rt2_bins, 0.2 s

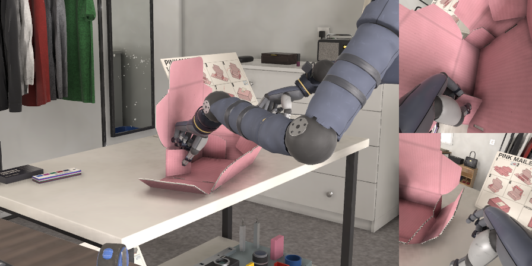R 454 -169 94, 20 41 -89, 98 -13 17, 56, tips 15 -2 124, 15 95 126, 6 44 74, -10 41 66, -21 39 59. L 580 132 39, 40 6 -91, -57 80 -20, 0, tips 15 -44 121, 16 -55 124, 6 -46 62, -10 -43 56, -22 -42 51. Base. Camera -44 1423 413, 40 -89 -21, -91 -41 0

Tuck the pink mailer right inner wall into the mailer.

0 129 138 112 132 127 99 107 128 128 128 128 128 128 128 128 128 128 128 128 128 128 128 128 128 128 128 128 128 255 128 128 128 128 128 128 128 128 128 128 128 128 128 128 128 128 128 128
